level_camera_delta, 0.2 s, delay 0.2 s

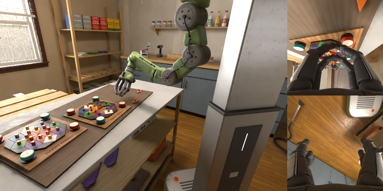R 774 295 1109, 0 100 0, -98 0 -20, 126, tips 18 -74 147, 18 74 147, -18 74 147, -18 -74 147. L -148 351 896, -37 81 -46, 78 0 -63, 0, tips 18 6 147, 18 -6 146, -18 -6 147, -18 6 147. Base. Camera 442, 1 37 93, 100 -2 0

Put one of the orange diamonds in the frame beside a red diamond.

R500500500500500500500 L536503519500491500520t500513500i500487501m500487499r500515499 B500500500
